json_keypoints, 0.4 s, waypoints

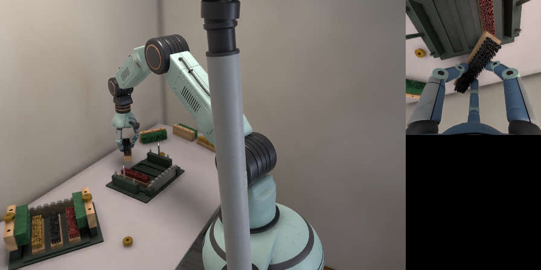R 549 -206 129, 1 0 -100, 75 66 1, 37, tips 0 -19 149, 24 18 150, -25 17 151. Base. Camera -214 649 714, 39 -81 -44, -90 -44 2
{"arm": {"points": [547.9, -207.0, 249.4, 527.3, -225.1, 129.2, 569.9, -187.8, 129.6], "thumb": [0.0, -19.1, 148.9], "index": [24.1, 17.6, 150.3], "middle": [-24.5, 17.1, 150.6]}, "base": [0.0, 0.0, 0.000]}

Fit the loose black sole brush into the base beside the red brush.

{"arm": {"points": [487.6, -198.5, 245.7, 481.1, -216.5, 125.4, 493.7, -176.9, 126.0], "thumb": [0.0, -5.0, 143.0], "index": [15.9, 8.9, 147.8], "middle": [-15.9, 7.3, 147.5]}, "base": [-0.1, 0.0, 0.000]}
